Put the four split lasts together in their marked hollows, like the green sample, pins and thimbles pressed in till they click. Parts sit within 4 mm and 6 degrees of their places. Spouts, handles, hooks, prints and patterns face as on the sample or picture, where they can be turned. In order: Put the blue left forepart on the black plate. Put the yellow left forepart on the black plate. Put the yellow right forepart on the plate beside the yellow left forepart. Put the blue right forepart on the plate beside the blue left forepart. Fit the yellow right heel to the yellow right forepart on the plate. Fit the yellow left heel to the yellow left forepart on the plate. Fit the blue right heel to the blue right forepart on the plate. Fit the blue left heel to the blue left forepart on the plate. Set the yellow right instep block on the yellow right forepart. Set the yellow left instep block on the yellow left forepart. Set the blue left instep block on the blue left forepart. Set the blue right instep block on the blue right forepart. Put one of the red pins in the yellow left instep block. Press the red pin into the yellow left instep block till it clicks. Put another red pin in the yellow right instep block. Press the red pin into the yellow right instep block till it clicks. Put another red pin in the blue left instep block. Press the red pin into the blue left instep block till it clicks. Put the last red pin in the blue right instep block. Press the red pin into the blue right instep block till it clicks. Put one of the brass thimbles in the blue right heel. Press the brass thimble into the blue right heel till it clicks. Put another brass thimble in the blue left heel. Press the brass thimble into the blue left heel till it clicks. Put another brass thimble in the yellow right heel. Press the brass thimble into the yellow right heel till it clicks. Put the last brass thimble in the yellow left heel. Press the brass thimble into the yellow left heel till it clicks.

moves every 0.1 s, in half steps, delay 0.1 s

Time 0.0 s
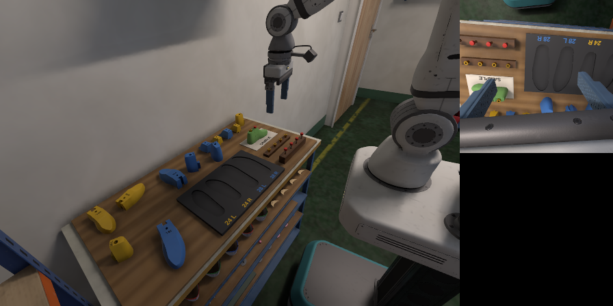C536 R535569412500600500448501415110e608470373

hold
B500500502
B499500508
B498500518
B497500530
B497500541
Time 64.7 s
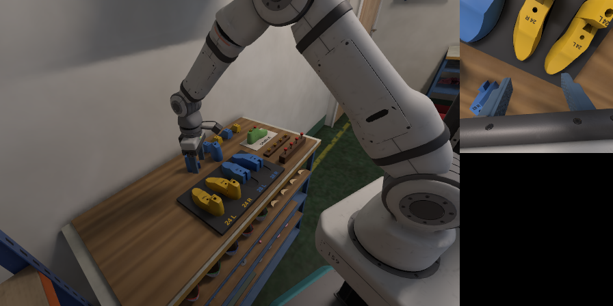C536 R463612396500600500473500404065e523499357

R463504570500570500500
R464506570502570501500
R465508569502568501500
R469512562500562500500
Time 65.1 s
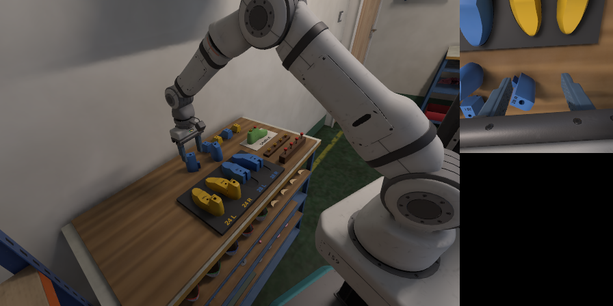C536 R455613411500600500428500430065e518509365

R474514555500554500500
R478518541500542500500
R484520530500530500500
R489518520502518501500
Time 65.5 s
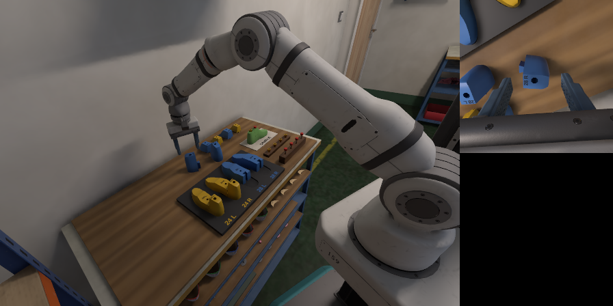C536 R450616422501600499408500461065e514519371

R495516509502510501500
R499508502
hold
hold
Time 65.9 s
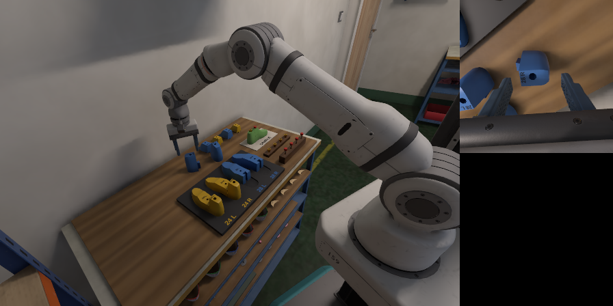C536 R448619424500600500406500467065e514521372

R500500500
R500502500
R500512500
R503524499
R503538499
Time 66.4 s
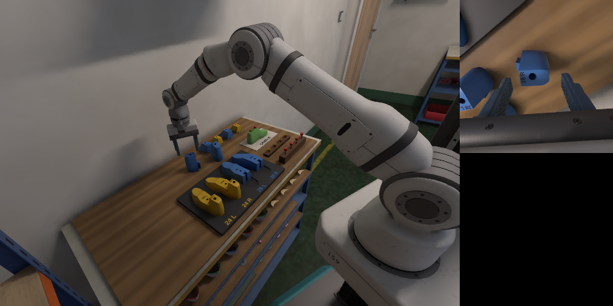C536 R449620424500600500406500467065e513522372

R500546500
R500540500
R500526500
R500510500
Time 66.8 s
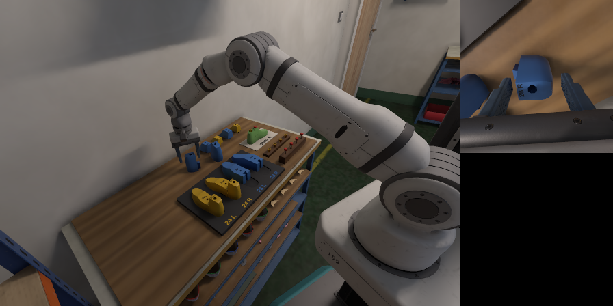C536 R449629424500600500406500467065e512526373

hold
R500500500
hold
R500500500500498500464
hold
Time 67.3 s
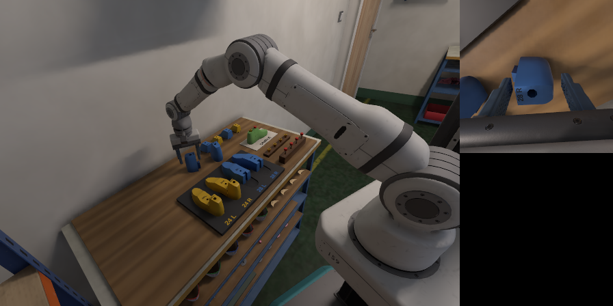C536 R449630424500600500406500467065e512526373

hold
hold
hold
hold
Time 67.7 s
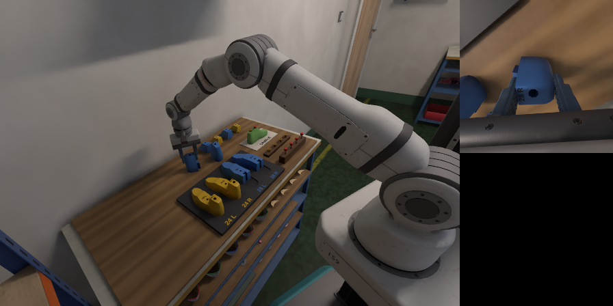C536 R449630424500600500406500466043e511526373

R501498498
R501488498
R504474499500498500500
R520462498500484500500
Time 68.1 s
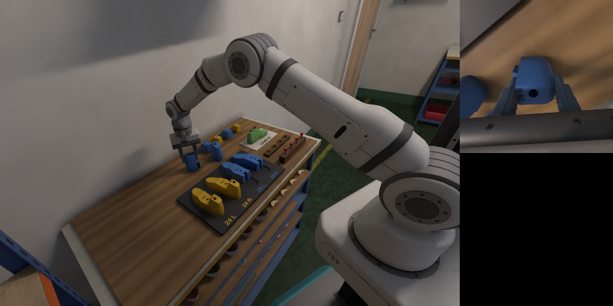C536 R449628424500600500406500466043e512525373

R540456494500468500500
R564458489500452500500
R580462486500438500500
R591466485500430500500
